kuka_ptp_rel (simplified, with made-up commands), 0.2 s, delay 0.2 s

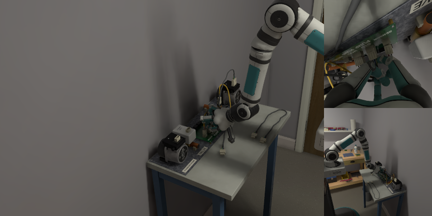R joints -7 51 120 18 -43 -15, 654 22 57, 78 -11 -62, 63 12 77, 39, tips 0 28 99, 3 4 144, 16 22 108, -17 22 108, -21 -2 146. Torso joints 806. Base. Camera -16 1241 1010, 52 -68 -52, -82 -56 -9

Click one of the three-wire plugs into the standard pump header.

PTP_REL {A1 -0.19, A2 0.27, A3 -0.24, A4 0.75, A5 -0.04, A6 -0.58}
SET_index({index_x 4.2, index_y 0.2, index_z 1.4})
SET_little({little_x 0.4, little_y 2.6, little_z 0.0})
